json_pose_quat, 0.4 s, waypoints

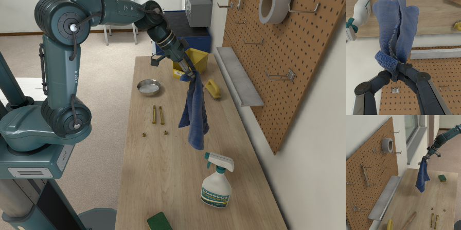R 546 197 452, 58 4 -81, -8 100 0, 0, tips 0 -21 121, 10 -8 119, -10 -7 120. Camera 492 -465 851, -1 75 -67, 100 1 -1
{"arm": {"position": [0.546, 0.197, 0.452], "rotation": [0.306, -0.037, 0.951, 0.011], "gripper": 0.000, "thumb": [0.000, -0.021, 0.121], "index": [0.010, -0.008, 0.119], "middle": [-0.010, -0.007, 0.120]}}

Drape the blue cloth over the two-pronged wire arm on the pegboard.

{"arm": {"thumb": [0.000, 0.000, 0.112], "index": [0.010, -0.020, 0.111], "middle": [-0.010, -0.019, 0.112]}}
